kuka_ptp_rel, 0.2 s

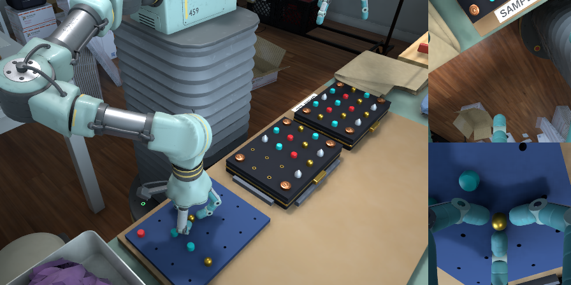R joints 69 65 -88 106 -131 90 76, 430 -371 38, 0 0 -100, -51 86 0, 24, tips 0 -20 133, 17 10 132, -17 10 133. L joints 105 65 -80 130 -116 130 -68, 343 295 304, 0 0 -100, 0 -100 0, 142, tips 0 82 147, 71 -41 147, -71 -41 147. Torso joints 332. Base. Camera 796 -679 661, -53 55 -64, 72 70 1

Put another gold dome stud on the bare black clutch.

R: PTP_REL {A1 -0.30, A2 -0.14, A3 0.00, A4 -0.17, A5 -0.09, A6 -0.29, A7 0.14}
R: GRIP(14.0)
R: SET_thumb({thumb_x 0.0, thumb_y 3.0, thumb_z 0.0})
R: SET_index({index_x -2.2, index_y -1.0, index_z -0.1})
R: SET_middle({middle_x 2.1, middle_y -1.0, middle_z -0.1})
